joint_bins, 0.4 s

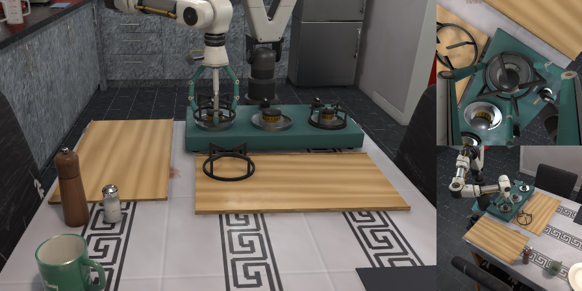R joints 78 76 -81 110 -96 86 48, 436 -350 101, 0 0 -100, -97 25 0, 123, tips 0 -67 199, 60 35 199, -58 34 200. Torso joints 320. Base. Camera 1538 -694 549, -86 28 -44, 30 95 1

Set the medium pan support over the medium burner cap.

125 126 127 126 126 124 129 158 128 128 128 128 128 128 128 128 128 128 128 128 128
